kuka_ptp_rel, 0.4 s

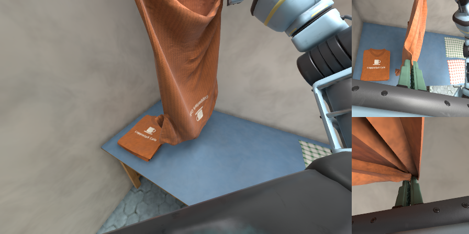R joints 120 35 -73 58 -139 60 -61, 694 -386 1535, 95 -26 -15, 19 13 97, 4. L joints 126 2 -42 55 87 -103 12, 445 -27 1541, 34 -58 -74, -81 -58 8, 4. Torso joints 520. Base. Head -14 40. Camera 87 -22 1454, 74 -19 -64, -25 -97 0

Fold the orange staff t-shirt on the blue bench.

R: PTP_REL {A1 0.11, A2 0.60, A3 0.08, A4 1.09, A5 -0.03, A6 0.47, A7 0.29}
R: GRIP(6.7)
L: PTP_REL {A1 0.06, A2 0.09, A3 0.09, A4 0.75, A5 0.10, A6 -0.14, A7 0.64}
L: GRIP(6.9)
